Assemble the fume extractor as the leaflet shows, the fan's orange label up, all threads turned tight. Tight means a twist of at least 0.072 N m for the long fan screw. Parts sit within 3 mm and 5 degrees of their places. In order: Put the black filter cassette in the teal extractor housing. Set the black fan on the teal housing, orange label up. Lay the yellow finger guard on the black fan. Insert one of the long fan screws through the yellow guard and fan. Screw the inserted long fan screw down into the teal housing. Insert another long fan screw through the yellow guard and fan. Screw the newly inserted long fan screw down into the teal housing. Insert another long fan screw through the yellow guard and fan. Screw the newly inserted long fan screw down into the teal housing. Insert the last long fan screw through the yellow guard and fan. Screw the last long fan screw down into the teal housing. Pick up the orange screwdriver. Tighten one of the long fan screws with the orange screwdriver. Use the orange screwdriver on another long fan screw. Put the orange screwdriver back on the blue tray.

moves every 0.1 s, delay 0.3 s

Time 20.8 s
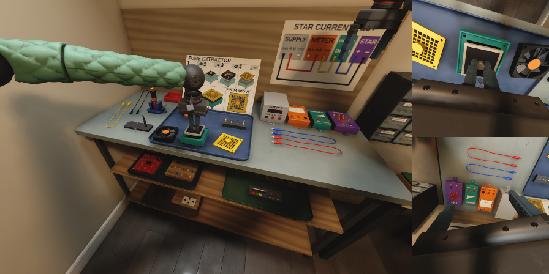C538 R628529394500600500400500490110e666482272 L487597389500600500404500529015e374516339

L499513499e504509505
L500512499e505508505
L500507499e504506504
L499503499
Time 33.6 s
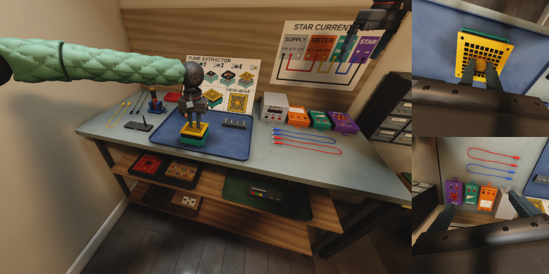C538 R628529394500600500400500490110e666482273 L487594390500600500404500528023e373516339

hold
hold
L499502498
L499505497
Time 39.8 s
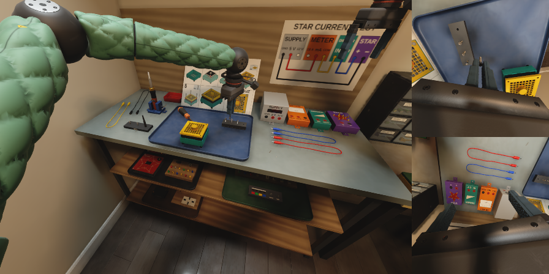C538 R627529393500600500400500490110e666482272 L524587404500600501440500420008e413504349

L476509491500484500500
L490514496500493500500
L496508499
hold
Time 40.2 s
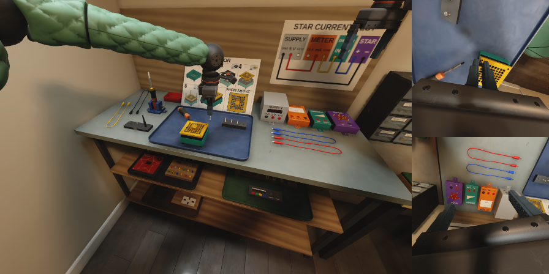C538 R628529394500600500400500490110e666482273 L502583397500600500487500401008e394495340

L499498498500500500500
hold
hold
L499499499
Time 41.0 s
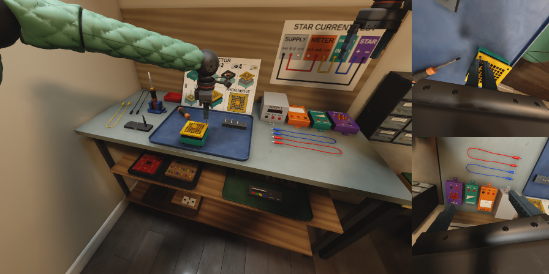C538 R628529394500600500400500490110e666482272 L500587396500600500493500400008e392496339

L499504499
hold
hold
hold
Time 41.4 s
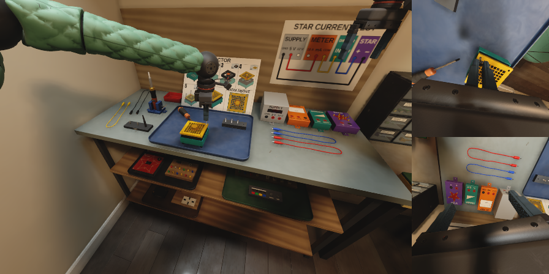C538 R628529394500600500400500490110e666482272 L499589396500600500493500400008e392497340

L499504499
L499510499
L499512499e507509507
L500510499500504500500e507509507
L500506499500523500500e502515508
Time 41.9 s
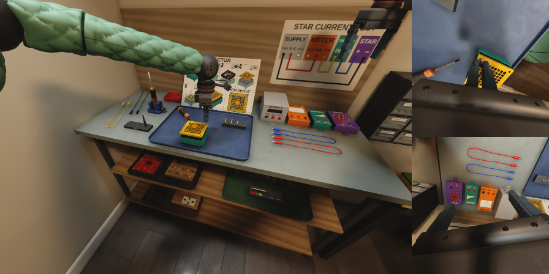C538 R628529394500600500400500490110e666482272 L499591396500600500493500400008e392498340

L499502499500544500500e498522509
L498499499500554500500
L498499499500557500500e497524508
L499499499500557500500
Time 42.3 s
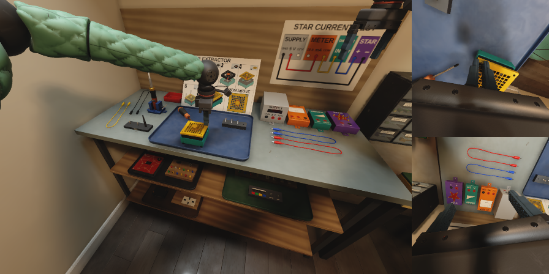C538 R628529394500600500400500490110e666482272 L500596396500600500480500402009e392501342

L499499499500557500500e498522507
L499499499500557500500
L499499498500557500500e499519506
L499499498500557501500
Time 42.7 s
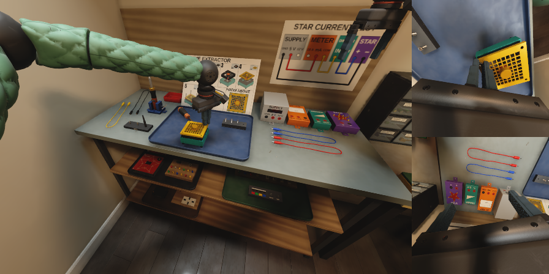C538 R628529394500600500400500490110e666482272 L500595396500600500415500447008e388509343

L499499498500557501500e501518506
L499499499500557500500
L499499499500557500500e503517506
L499499499500557500500
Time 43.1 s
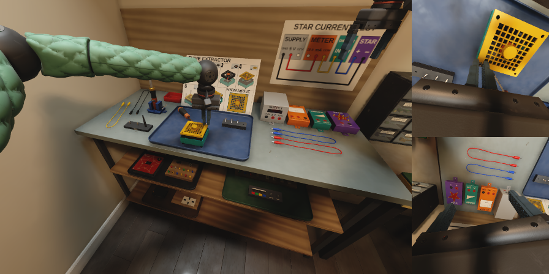C538 R628529394500600500400500490110e666482272 L500596396500600500404500528008e386516345

L499499499500557500500e503515505
L499499499500557501500
L499499499500557501500e504513505
L499499499500557500500
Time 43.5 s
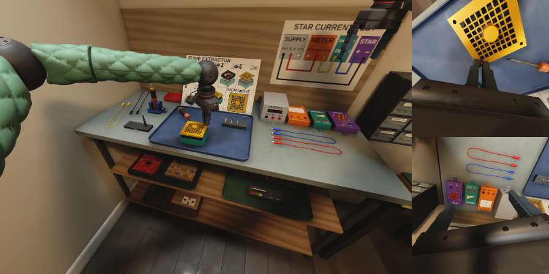C538 R628529394500600500400500490110e666482272 L500596396500600500456500590008e385521346

L499499499500556500500e502514504
L499499499500555500500
L499499499500557500500e504512504
L499499499500556500500
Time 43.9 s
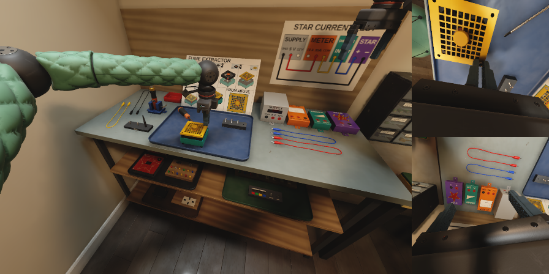C538 R628529394500600500400500490110e666482272 L500596396500600500538500592008e384527347

L500499499500557500500e503510503
L500499499500557500500
L500499499500556500500e503510503
L500499499500556499500
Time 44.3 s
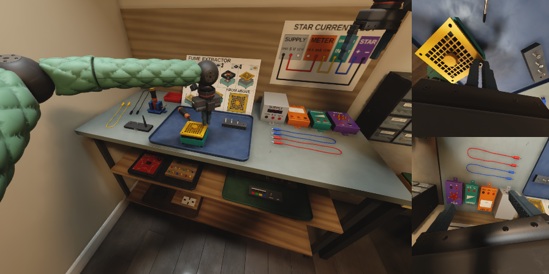C538 R628529394500600500400500490110e666482272 L500596396500600499594501534008e384530347

L500499499500552499507e503511503
L500499499500534500500
L500499499500512500500
hold
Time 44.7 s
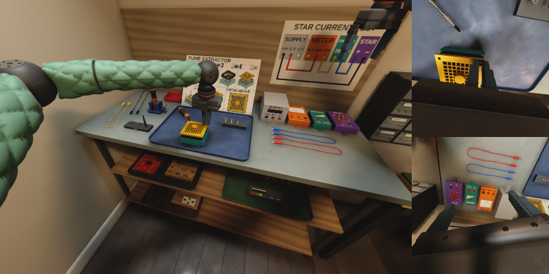C538 R628529394500600500400500490110e666482272 L500596396499600500589500454008e383534348

hold
hold
L499498499501477500500
L499498499501454500500e506496502
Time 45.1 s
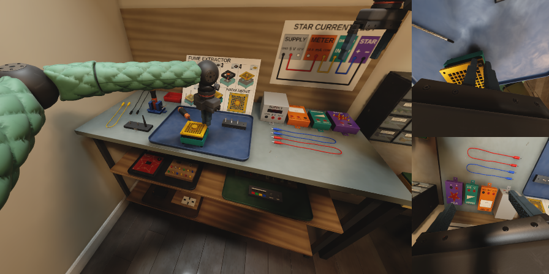C538 R628529394500600500400500490110e666482272 L500596396500600499571500429015e383535348

L500498499500444500500
L500497499500442499500e506496502
L499499499500444500500
L498499499500443500500e505494501
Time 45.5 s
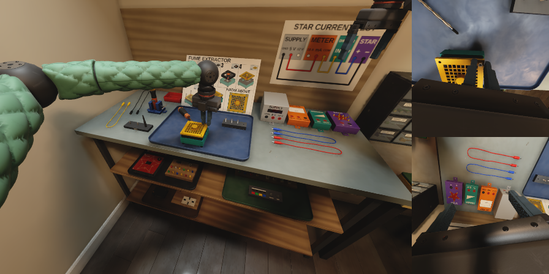C538 R628529394500600500400500490110e666482272 L500596396499600500594501466015e383533348

L499499499500443500500
L499497499501443500500e506492501
L500498499500444500500
L500498499500443500500e506492501
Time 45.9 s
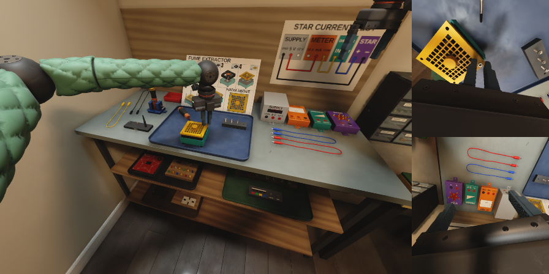C538 R628529394500600500400500490110e666482272 L500596396500600499588500547015e384530347

L499499499500443500500
L499498499500442500500e506492501
L499499499500443500500
L499498500501443500500e508491501
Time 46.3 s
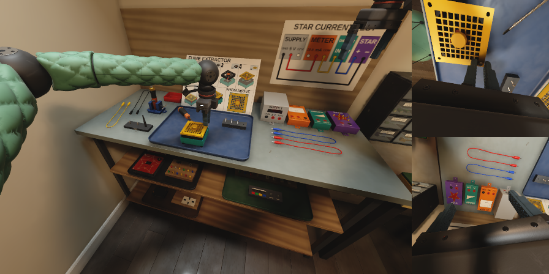C538 R628529394500600500400500490110e666482272 L500596396500600500525500597015e384526347

L499498499501444500500
L500497499500443499500e506491500
L499498499500442499500
L499498499500444500500e509490501
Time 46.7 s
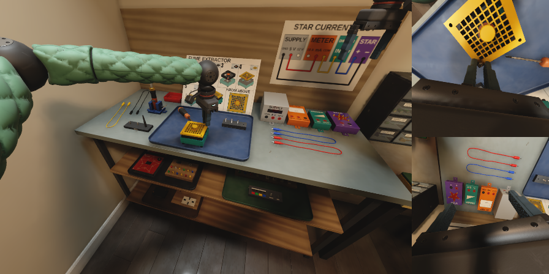C538 R628529394500600500400500490110e666482272 L500595397500600500446500584015e385521346

L499499499500445500500
L500498499500444500500e509489500
L499499499500443500500
L499498499500443500500e511487500
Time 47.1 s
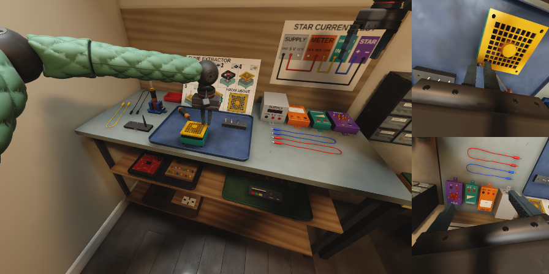C538 R628529394500600500400500490110e666482272 L500596397500600500401500515015e387516345

L499498499500443499500
L499498499501444500500e511486499
L499498499501443500500
L500498499500448500500e514487500
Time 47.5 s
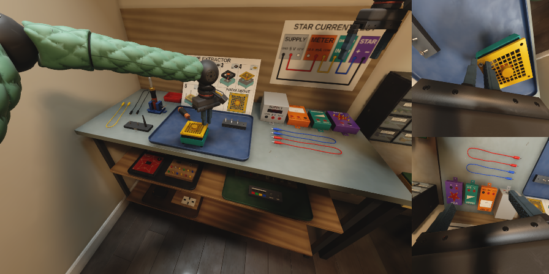C538 R628529394500600500400500490110e666482272 L500595397500600500422500437015e389509344

L500498499500466500500
hold
hold
L498499499500500499485
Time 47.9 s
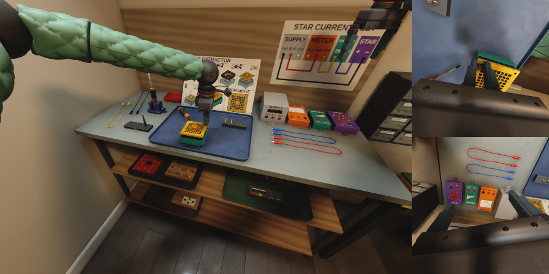C538 R628529394500600500400500490110e666482272 L500595397500600500489500401015e392501342

L499499499
hold
hold
L499499499500504500500
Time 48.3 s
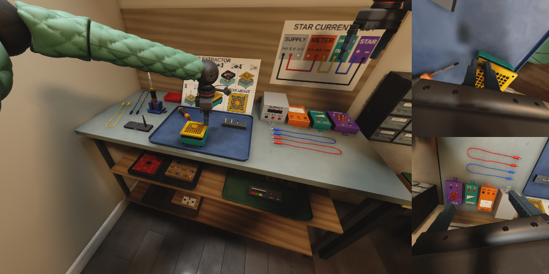C538 R628529394500600500400500490110e666482272 L500595397500600500494500400015e393500341

L499499499500524500500
L499499499500544500500e498519507
L499499499500555500500
L500499499500556500500e498522508
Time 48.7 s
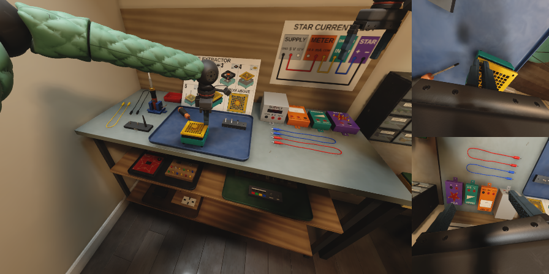C538 R628529394500600500400500490110e666482272 L500595397500600500488500401007e392501342

L500499499500556500500
L500499498500556500500e499521507
L499499499500556500500
L499499499500557500500e499520506
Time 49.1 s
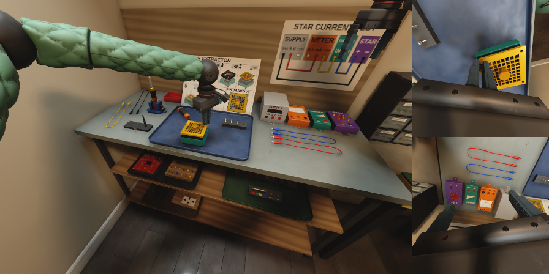C538 R628529394500600500400500490110e666482272 L500595397500600500420500440007e389507343

L499499499500557500500
L499499498500556500500e501517506
L499499498500556500500
L499499499500556500500e502516505
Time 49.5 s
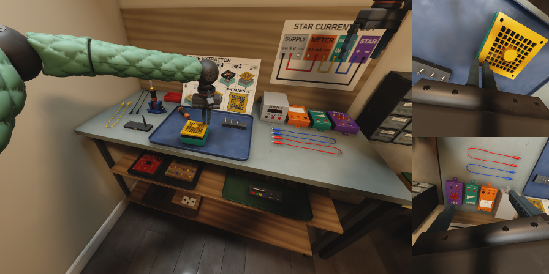C538 R628529394500600500400500490110e666482272 L500595397500600500402500518007e387514345

L499499499500557500500
L499499499500557500500e503515505
L499499499500556500500
L499499499500556500500e504514505
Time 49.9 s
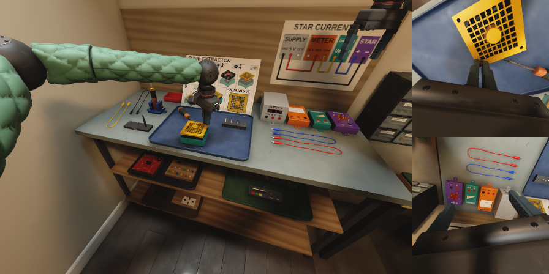C538 R628529394500600500400500490110e666482272 L500595397500600500448500585007e385520346

L499498499500557500500
L499498499500556500500e503513504
L499499499500557500500
L499499499500556500500e504511504
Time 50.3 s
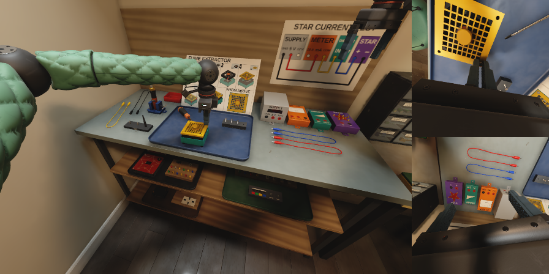C538 R628529394500600500400500490110e666482272 L500595397500600500527500596007e385525347

L499498499500557500500
L499498499500557500500e504512504
L499499499500556500500
L499498499500557500500e503511503
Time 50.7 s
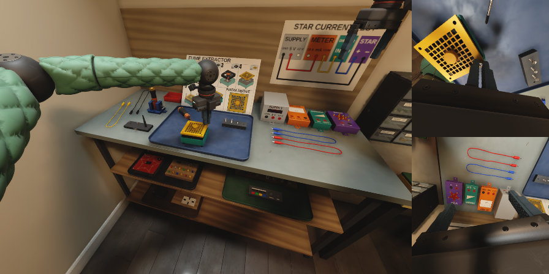C538 R628529394500600500400500490110e666482272 L500595397500600499590500544007e384529347

L499499498500558500500
L499498498500552500510e504508503
L499498499500533500508
L499498499500512500500
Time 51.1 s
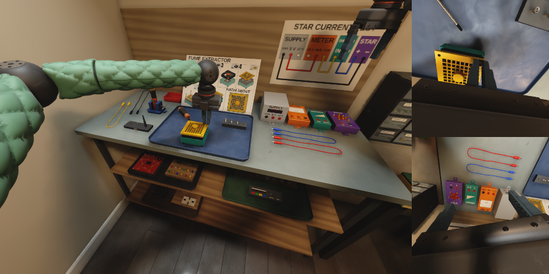C538 R628529394500600500400500490110e666482272 L500595397499600500593500463007e384533348

hold
hold
L500499499
hold
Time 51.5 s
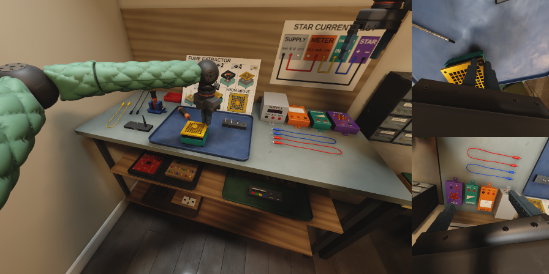C538 R628529393500600500400500490110e666482272 L500595397499600500571500429015e383535348

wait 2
L499498499500477499500
L499498499500454499500e503498501
L499499499500443500500
L500498498500444500500e507494502
L500499499500444500500
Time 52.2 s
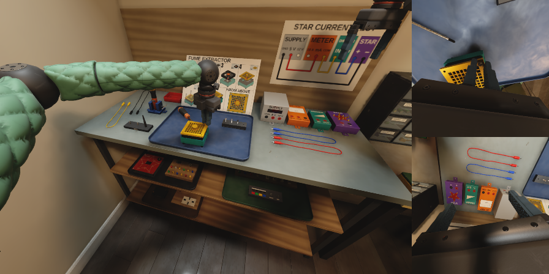C538 R628529394500600500400500490110e666482272 L500595397500600500579500438015e383535348

L499498499501443500500e507494502
L499499499500444500500
L499498499500444500500e505494501
L499499499500443500500
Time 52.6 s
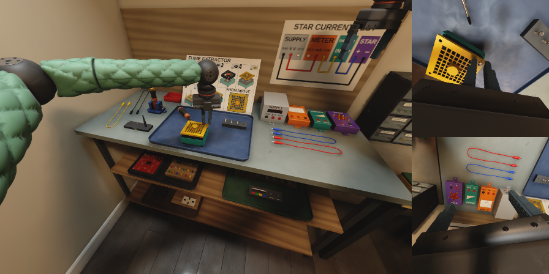C538 R628529394500600500400500490110e666482272 L500595397500600499598500517015e384531347

L499498499500444500500e508493502
L499498499500443500500
L499498499500444500500e506493501
L500499499500444500500
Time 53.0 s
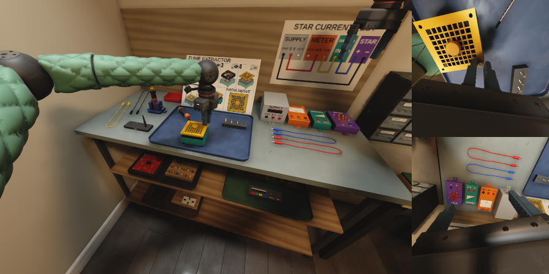C538 R628529394500600500400500490110e666482272 L500595397500600500554500584015e384527347

L499498499500443500500e507492501
L499498499500444500500
L500498499501444500500e508491501
L500499499500443500500
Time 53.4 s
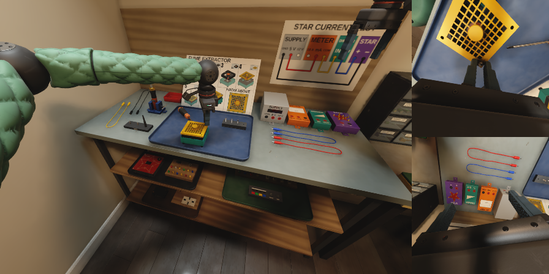C538 R628529394500600500400500490110e666482272 L500595397500600499473500596015e385523346

L499498499500444500500e507490500
L499499499500443500500
L499498499501443500500e509488500
L499499499501444500500e510488500
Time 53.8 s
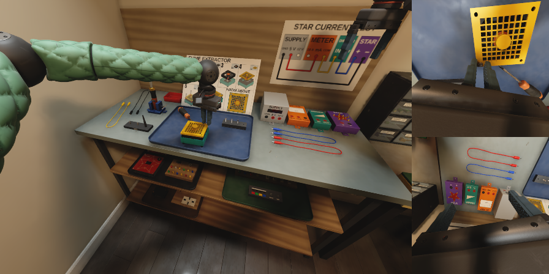C538 R628529394500600500400500490110e666482272 L500595397500600500411500545015e386518346

L499498499500444499500
L499498499500443499500e510489500
L499499500500444500500
L500498499500444500500e514485500
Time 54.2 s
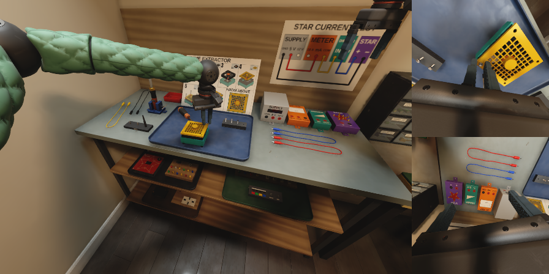C538 R628529394500600500400500490110e666482272 L500595397499600500407500464015e388511344

L500499499500447500500
L499498499501467500500
L498499499501488500500
L499498499500498500500
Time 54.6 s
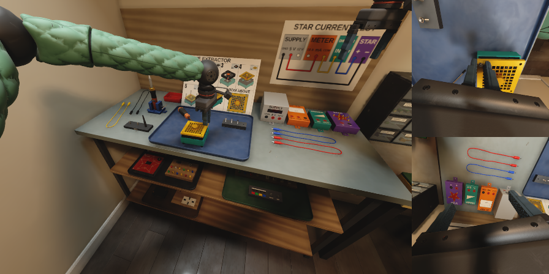C538 R628529394500600500400500490110e666482272 L500596397500600499464499407015e391504343

L499498499500500500485
hold
hold
hold
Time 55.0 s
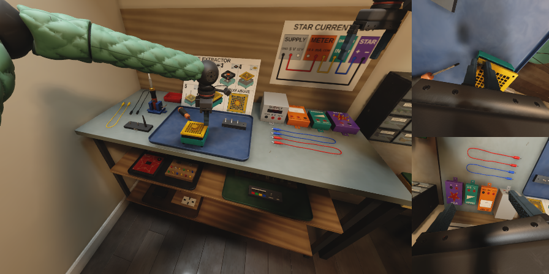C538 R628529394500600500400500490110e666482272 L500596397500600500494500400015e392502342

L500498499500504500500
L500498499500523500500e502511505
L499498499500544500500
L499499499500555500500e497523508
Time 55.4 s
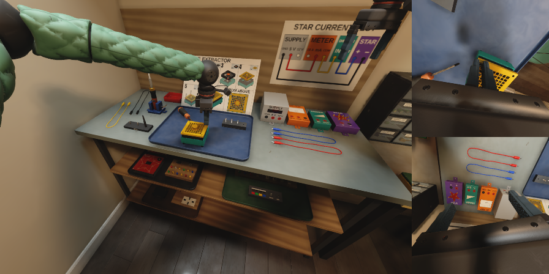C538 R628529394500600500400500490110e666482272 L500596397500600500493500400007e392502342

L499499499500556500500
L499499498500557500500e498521507
L499498498499556500500
L499498498499556500500e500520507
